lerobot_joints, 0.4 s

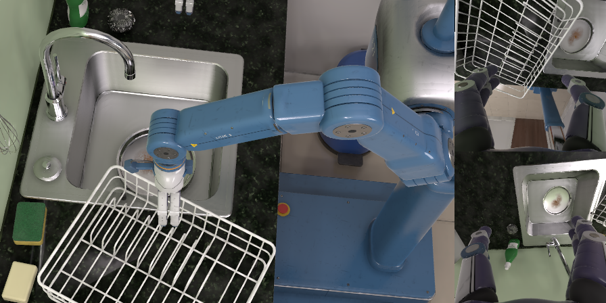R joints 151 -4 86 4 -65 -89, 579 -200 534, 0 0 -100, 1 100 0, 126, tips 0 -75 146, 12 74 147, -12 74 147. L joints 148 10 91 -10 -58 93, 562 287 474, -4 0 -100, 4 -100 0, 105, tips 0 62 146, 12 -60 147, -12 -60 147. Torso joints 814. Camera 518 914 1842, -4 -47 -88, -99 -8 8
{"right_j1.pos": 151.1, "right_j2.pos": -3.9, "right_j3.pos": 85.6, "right_j4.pos": 3.6, "right_j5.pos": -64.6, "right_j6.pos": -88.8, "right_grip.pos": 100, "right_thumb_x.pos": 0.0, "right_thumb_y.pos": -74.9, "right_thumb_z.pos": 145.6, "right_index_x.pos": 11.5, "right_index_y.pos": 73.7, "right_index_z.pos": 146.7, "right_middle_x.pos": -11.5, "right_middle_y.pos": 73.7, "right_middle_z.pos": 146.7, "left_j1.pos": 148.0, "left_j2.pos": 10.5, "left_j3.pos": 91.4, "left_j4.pos": -10.4, "left_j5.pos": -57.7, "left_j6.pos": 92.7, "left_grip.pos": 83, "left_thumb_x.pos": 0.0, "left_thumb_y.pos": 61.9, "left_thumb_z.pos": 145.8, "left_index_x.pos": 11.5, "left_index_y.pos": -60.2, "left_index_z.pos": 146.8, "left_middle_x.pos": -11.5, "left_middle_y.pos": -60.2, "left_middle_z.pos": 146.8, "t1.pos": 813.7}

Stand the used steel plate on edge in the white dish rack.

{"right_j1.pos": 151.1, "right_j2.pos": -3.9, "right_j3.pos": 85.6, "right_j4.pos": 3.6, "right_j5.pos": -64.6, "right_j6.pos": -88.9, "right_grip.pos": 100, "right_thumb_x.pos": 0.0, "right_thumb_y.pos": -74.9, "right_thumb_z.pos": 145.6, "right_index_x.pos": 11.5, "right_index_y.pos": 73.6, "right_index_z.pos": 146.8, "right_middle_x.pos": -11.5, "right_middle_y.pos": 73.6, "right_middle_z.pos": 146.8, "left_j1.pos": 137.0, "left_j2.pos": -2.0, "left_j3.pos": 87.6, "left_j4.pos": 4.8, "left_j5.pos": -54.1, "left_j6.pos": 98.5, "left_grip.pos": 61, "left_thumb_x.pos": 0.0, "left_thumb_y.pos": 51.2, "left_thumb_z.pos": 145.8, "left_index_x.pos": 11.5, "left_index_y.pos": -40.9, "left_index_z.pos": 146.7, "left_middle_x.pos": -11.5, "left_middle_y.pos": -40.9, "left_middle_z.pos": 146.7, "t1.pos": 813.7}
